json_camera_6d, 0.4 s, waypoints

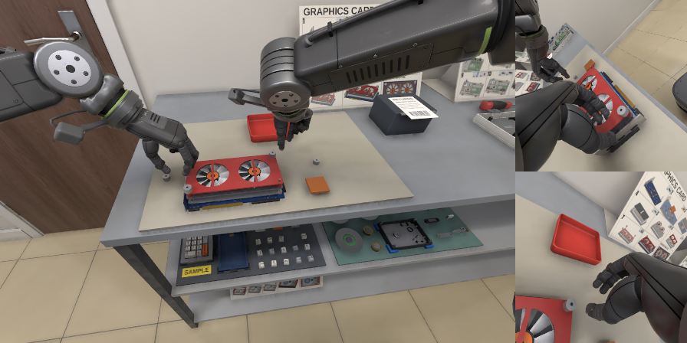R 58 -68 491, -1 72 70, 36 -65 67, 22, tips 13 22 105, 20 57 106, 5 57 105, -8 34 56, -18 33 50. L -154 -5 424, -1 71 71, -100 6 -7, 22, tips 12 -22 104, 20 -57 105, 5 -57 105, -8 -34 56, -18 -33 50. Base. Camera 386, 0 -71 -71
{"right": {"position": [0.058, -0.068, 0.491], "rotation": [-0.933, -0.254, 0.253, 0.359, -0.649, 0.671], "gripper": 0.022, "thumb": [0.013, 0.022, 0.105], "index": [0.020, 0.057, 0.106], "middle": [0.005, 0.057, 0.105], "ring": [-0.008, 0.034, 0.056], "little": [-0.018, 0.033, 0.050]}, "left": {"position": [-0.154, -0.005, 0.424], "rotation": [0.090, 0.706, -0.702, -0.996, 0.056, -0.072], "gripper": 0.022, "thumb": [0.012, -0.022, 0.104], "index": [0.020, -0.057, 0.105], "middle": [0.005, -0.057, 0.105], "ring": [-0.008, -0.034, 0.056], "little": [-0.018, -0.033, 0.050]}, "base": [0.000, 0.000, 0.000]}

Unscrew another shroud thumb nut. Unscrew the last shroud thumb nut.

{"right": {"position": [0.030, -0.065, 0.486], "rotation": [-0.675, -0.522, 0.521, 0.737, -0.476, 0.479], "gripper": 0.022, "thumb": [0.013, 0.022, 0.105], "index": [0.019, 0.057, 0.106], "middle": [0.005, 0.057, 0.106], "ring": [-0.008, 0.034, 0.056], "little": [-0.018, 0.032, 0.050]}, "left": {"position": [-0.138, 0.007, 0.412], "rotation": [-0.412, 0.641, -0.648, -0.911, -0.290, 0.293], "gripper": 0.021, "thumb": [0.012, -0.022, 0.104], "index": [0.020, -0.057, 0.105], "middle": [0.005, -0.057, 0.105], "ring": [-0.008, -0.034, 0.056], "little": [-0.018, -0.033, 0.050]}, "base": [0.000, 0.000, 0.000]}
